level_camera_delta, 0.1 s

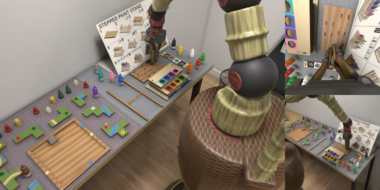R 70 863 1112, 0 100 0, -85 0 52, 3. Base. Camera 1722, 0 72 69, 100 0 0

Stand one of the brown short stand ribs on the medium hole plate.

R520489490500464500497 B500500500
